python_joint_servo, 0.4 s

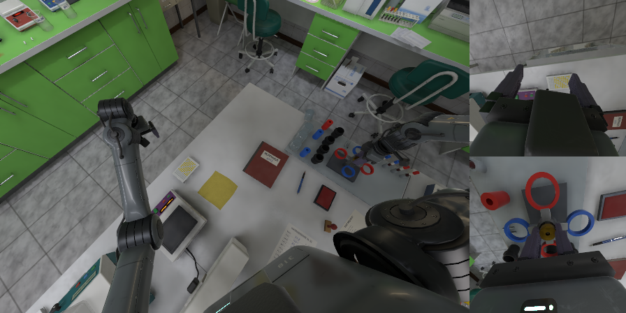R joints 28 113 -86 104 -32 8 62, 136 -659 122, 0 0 -100, -42 91 0, 30. L joints 45 -4 -15 68 0 -105 15, 662 145 228, 14 10 -99, 4 -99 -10, 94. Torso joints 466. Camera 208 -28 813, 31 -18 -93, -50 -86 0
right.servo_j([0.487, 1.973, -1.507, 1.810, -0.554, 0.147, 1.075])
right.gripper.move(0.030)
left.servo_j([0.779, -0.066, -0.254, 1.179, -0.002, -1.839, 0.268])
left.gripper.move(0.094)
torso.move(0.466)

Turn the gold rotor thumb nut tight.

right.servo_j([0.619, 1.971, -1.579, 1.805, -0.619, 0.129, 1.926])
right.gripper.move(0.021)
